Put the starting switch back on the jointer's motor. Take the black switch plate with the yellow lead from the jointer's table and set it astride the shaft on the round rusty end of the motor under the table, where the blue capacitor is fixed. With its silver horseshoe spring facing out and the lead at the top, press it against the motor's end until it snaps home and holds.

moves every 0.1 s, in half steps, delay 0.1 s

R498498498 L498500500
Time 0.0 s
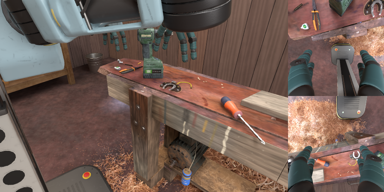C530 R525545395500600500442500581112t519434631i519566631m481566631r481434631e518501320 L467557465500600500558500419112t519566631i519434631m481434631r481566631e404513507

hold
hold
R498500500 L498498498
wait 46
R498508512502498500500t500512500i500488500m500488500r500512500 L484492490503500495500
R500518528502496498500 L469486480507500491500
R503532546504492497500t500511499i500489499m500489499r500511499 L453476468508500487500
R504540558504490497500t500510499i500490499m500490499r500510499 L442470462510500484500
R505544566503488495500t500512500i500489500m500489500r500511500 L437468457512500482500
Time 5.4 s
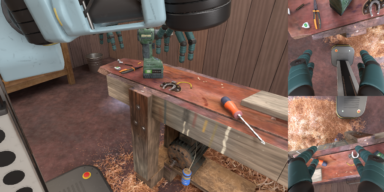C530 R526548400501600501440500580090t519448631i519553631m481553631r481447631e519502323 L463555462505600503558500419112t519566631i519434631m481434631r481566631e402512507

R504548570503488495500t500513500i500488500m500488500r500512500 L437468457514500482500
R506548570505488495500t500513500i500488500m500488500r500512500 L442470460512500484500
R506548570505490495500t500512500i500488500m500488500r500512500 L455474466508500489500
R508548570505490495500t500511500i500488500m500488500r500512500 L471482478
R508548572505490495500t500505500i500489500m500489500r500511500 L486490488502500498500
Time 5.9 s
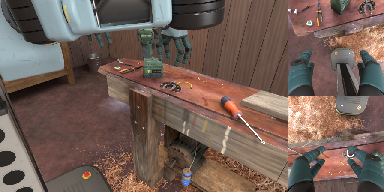C530 R527558414503600503434500575053t519467631i519536631m481536631r481464631e522504334 L452549454516598511558500419112t519566631i519434631m481434631r481566631e399509508

R508550572505488495500t500504500i500495500m500495500r500505500
R508550572505488495500t500501500i500499500m500499500r500501500e501512566
R508550570505490495500t500507499i500492498m500492498r500508498e499516565
R510548569505490495500t500501500i500499500m500499500r500501500e497520563
R510550567505490495500t500505499i500491498m500491498r500509498e495524565
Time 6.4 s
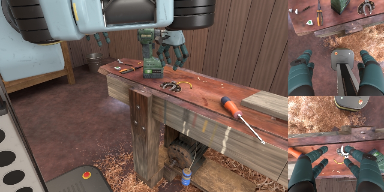C530 R529568428505600506428500570036t519475631i519526631m481526631r481474631e523508347 L452548453517598512558500419112t519566631i519434631m481434631r481566631e399508508

R512550569505490495500t500498501i500501501m500501501r500499501e493524566
R512550569505490495500 L498500498
R514550569503490495500
R514550569503490495500t500499500i500502500m500502500r500498500
R516550566503492495500
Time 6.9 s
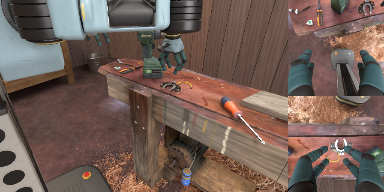C530 R532578442506599508424500564037t519473632i519526631m481526631r481474631e521512361 L451548453516598512558500419112t519566631i519434631m481434631r481566631e399508508

R518550566505492495500
R519550564
R523548561504494497500
R522544555
R521538546
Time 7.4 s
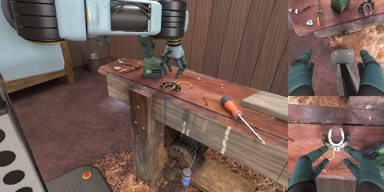C530 R536588456507599510420500561038t519473631i519527631m481527631r481473631e516519375 L451548453516598512558500419112t519566631i519434631m481434631r481566631e399508508

R517530534502498498500
R513518520
hold
R502502502502500498500
hold
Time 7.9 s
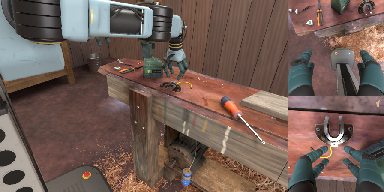C530 R539593462508599511420500559038t519473631i519527631m481527631r481473631e509523385 L451548453517598512558500418112t519566631i519434631m481434631r481566631e399508508

hold
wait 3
R499496496
R499496494
hold
R497498496
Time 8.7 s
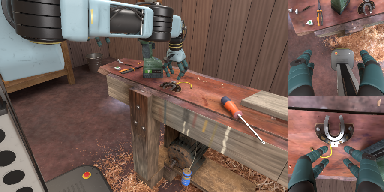C530 R539593462508599511420500560038t519473631i519527631m481527631r481473631e509523385 L451548453517598512558500419112t519566631i519434631m481434631r481566631e399508508

hold
hold
R499506496t500506500i500495500m500495500r500505500
R501514496
R501520496i500495500m500495500r500505500
R501520496t500504499i500495499m500495499r500505499
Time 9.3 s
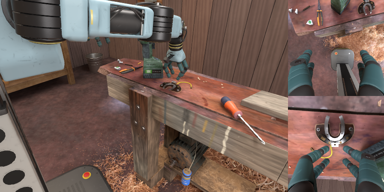C530 R539594461508599511420500560030t519478631i519524631m481524631r481476631e509523384 L451548453517598512558500419112t519566631i519434631m481434631r481566631e399508508

R501516496t500508498i500489497m500489497r500511497
R501514496t500499500i500499500m500499500r500501500
R499512496500498500500i500502501m500502501r500498501
R500510498
R498506498
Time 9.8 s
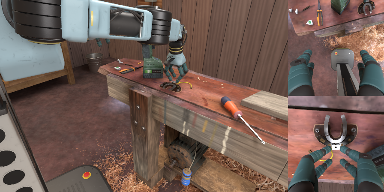C530 R539598461508599511420500559022t519480631i519518630m481518630r481482630e508525385 L451548453517598512558500418112t519566631i519434631m481434631r481566631e399508508

hold
hold
Rt500505500i500495500m500495500r500505500
hold
Rt500505500i500495500m500495500r500505500
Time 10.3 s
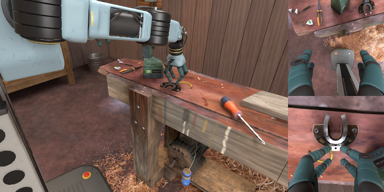C530 R539599461508599511419500559021t519481631i519518631m481518631r481482631e508526386 L451548453517598512558500418112t519566631i519434631m481434631r481566631e399508508

Rt500505500i500495500m500495500r500505500
Rt500501500i500499500m500495500r500505500
Rt500499500i500501500m500495500r500505500
Rm500495500r500505500
Rm500495500r500505500
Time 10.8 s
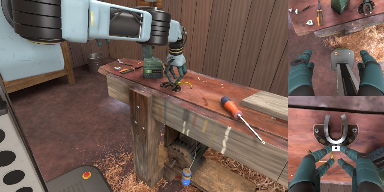C530 R539598461508599511419500559018t519483631i519517632m481511631r481489631e508526386 L451548453517598512558500418112t519566631i519434631m481434631r481566631e399508508

Ri500499500m500495500r500505500
Rm500495500r500505500
Rt500512495i500482493m500485492r500515492
Rt500523489i500467482m500471480r500529480
Rt500525487i500464477m500467474r500533474
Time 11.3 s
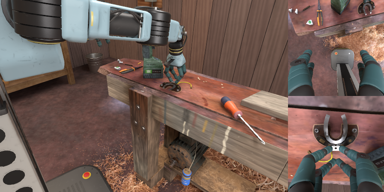C530 R539598461508599511419500559011t519486630i519513630m481505631r481495631e508526386 L451548453517598512558500419112t519566631i519434631m481434631r481566631e399508508

Rt500518491i500472483m500470479r500530479
Rt500518491i500472482m500470478r500530478
Rt500519490i500471481m500469477r500531477
Rt500520490i500470480m500468476r500532476
Rt500521489i500469479m500467475r500533475
Rt500521488i500468478m500466473r500534473
R499490494t500522487i500467476m500466472r500534472
R496472488m500465471r500535471
R490450471502502500500t500523486i500466474m500464470r500536470e540466454
R479434440502504500500
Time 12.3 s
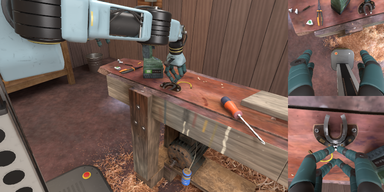C530 R539597461508599511419500559003t519490629i519509629m481505630r481495630e508525385 L451548453516598511558500418112t519566631i519434631m481434631r481566631e399508508

R467434410500506500500
R457448383500506500500
R451466370498506502500
R448482362498508502500e535476364
R447492360498508502500
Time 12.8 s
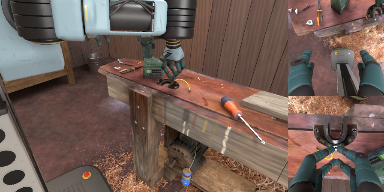C530 R534586445510599512421501562003t519490629i519509629m481505630r481495630e520517363 L451548453517598511558500418112t519566631i519434631m481434631r481566631e399508508

R445500358498508502500
R449518372500506502500
R452544394500506500500
R464568430502504498500
R476578471502502498500
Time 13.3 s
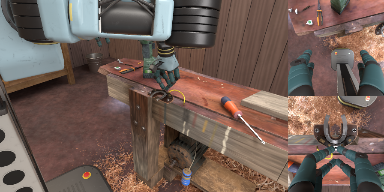C530 R524588419510599512424500565003t519490629i519509629m481505630r481495630e523515338 L451548453517598511558500418112t519566631i519434631m481434631r481566631e399508508

R483568496
R491542505502500500500
hold
hold
hold
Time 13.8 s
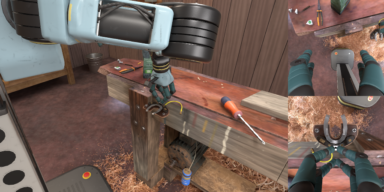C530 R521599416511599513425500566003t519490629i519509629m481505630r481495630e522520336 L452548453516598512558500419112t519566631i519434631m481434631r481566631e399508508

hold
hold
hold
R498500500
R498500502
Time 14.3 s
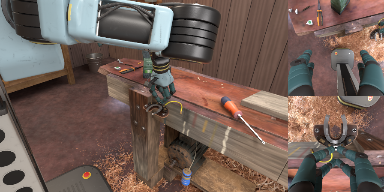C530 R521599416511598513425500566003t519490629i519509629m481505630r481495630e522520336 L451548453516598512558500418112t519566631i519434631m481434631r481566631e399508508

hold
hold
hold
hold
R500500498 L498502498
R500508498e501502504 L498508498e500508498
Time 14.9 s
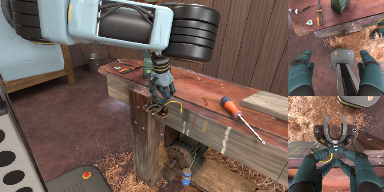C530 R521600416511598513425500566003t519490629i519509629m481505630r481495630e522521337 L451548453516598512558500419112t519566631i519434631m481434631r481566631e399508508

R500520498e501514504 L498520498e500520498
R498534498e501532504 L498534498e500532498
R498548498e501548504 L498548500e502548500
R498560498e501556504 L498560500e500556500
R498564500e501560506 L498566500e500560500
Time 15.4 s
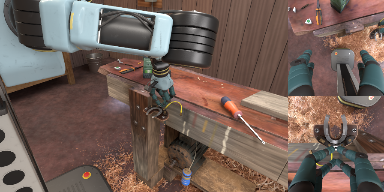C530 R521604416511598513425500566003t519490629i519509629m481505630r481495630e522524337 L451553453516598512558500419112t519566631i519434631m481434631r481566631e399512508

R498564500e501562504 L498566498e502562500
R498560500e501560504 L498560498e502560500
R498554498e500558502 L498554498e502556500
R500552498e500556502 L498554498e502556500
R500550498e500554502 L500552498e502554500
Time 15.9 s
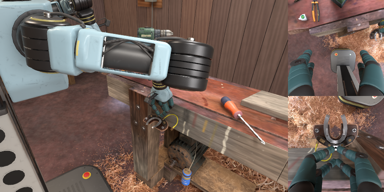C530 R521617416511598513425500566003t519490629i519509629m481505630r481495630e522536338 L451566453516598512558500419112t519566631i519434631m481434631r481566631e399524508

R500552500e500556502 L498554498e502556500
R498552500e500556502 L500552500e502554500
R498554500e500556502 L498554500e500554500
R498552498e500554502 L498552500e500554500
R498552498e500554502 L498552498e502554500
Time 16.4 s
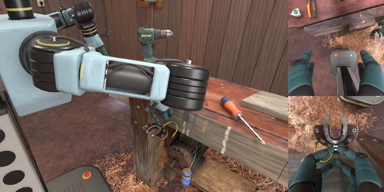C530 R521628416511598513425500566003t519490629i519509629m481505630r481495630e522547337 L451577453516598512558500419112t519566631i519434631m481434631r481566631e399535508

R498552498e500554502 L498552498e502554500
R500552500e500554502 L498552498e502552500
R500550500e500552502 L498550500e502552500
R500544500e500548502 L498546500e502548500
R498542498e500544502 L498542500e500546498
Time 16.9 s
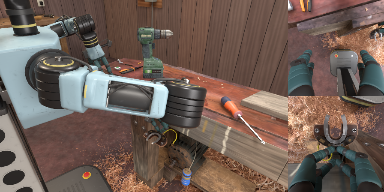C530 R521639416511598513425500566003t519490629i519509629m481505630r481495630e522558337 L451587453516598512558500419112t519566631i519434631m481434631r481566631e399546508

R498546498e500548502 L500546498e502548500
R498548498e500550502 L500548498e502548500
R500542500e500548502 L500544498e502546500
R500532500e502540500 L498534500e502540500
Re502524498
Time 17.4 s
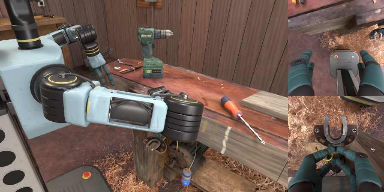C530 R521648416511598513425500566003t519490629i519509629m481505630r481495630e522567337 L451597453516598512558500419112t519566631i519434631m481434631r481566631e399555508

hold
R498502498
hold
hold
hold
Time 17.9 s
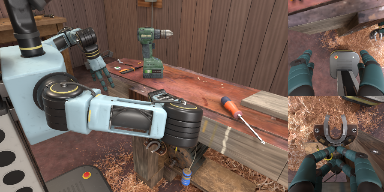C530 R521650416511598513425500566003t519490629i519509629m481505630r481495630e523570337 L451599453517598512558500418112t519566631i519434631m481434631r481566631e399558508

hold
hold
R498504500 L500506498
R498514500e500518502 L500516498e502514500
R500528498e500532502 L498528498e502528500
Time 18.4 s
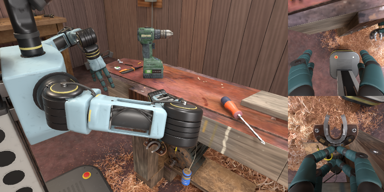C530 R521651416511598513425500566003t519490629i519509629m481505630r481495630e523570337 L451599453516598512558500419112t519566631i519434631m481434631r481566631e399559508

R500542498e500546500 L498542498e502542500
R500554498e500554502 L498554500e500552500
R498566498e501560504 L498566500e500562500
R498568500e501564504 L500568500e500564500
R498566500e501566504 L500566498e502564500
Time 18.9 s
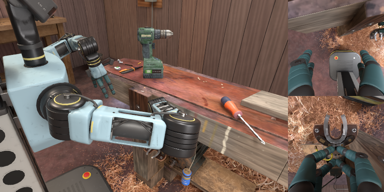C530 R521661416511598513425500566003t519490629i519509629m481505630r481495630e523579337 L451609453516598512558500419112t519566631i519434631m481434631r481566631e399567508

R498562500e500566502 L498564498e502564500
R500560498e500564502 L498562498e502562500
R500558498e500562502 L498560500e500562500
R500558500e500560502 L498560500e502562500
R498554500e500556502 L498556500e502558500
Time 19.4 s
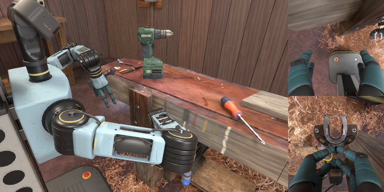C530 R521674416511598513425500566003t519490629i519509629m481505630r481495630e522592337 L451622453516598512558500419112t519566631i519434631m481434631r481566631e399579508

R498552500e500554502 L498552498e502552500
R498552498e500554502 L500552498e502552500
R500554498e500556502 L500554498e502554500
R500554498e500556502 L500554500e502556500
R500552500e500554502 L498552500e500554500
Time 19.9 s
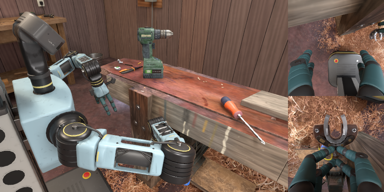C530 R521685416511598513425500566003t519490629i519509629m481505630r481495630e522603338 L451633453516598512558500419112t519566631i519434631m481434631r481566631e399590508

R500548500e500552502 L498550500e500552500
R498548500e500552502 L498550500e500552500
R498548500e500552502 L498550500e502552500
R498548498e500550502 L498548500e502548500
R500544500e500546502 L500544498e502546500
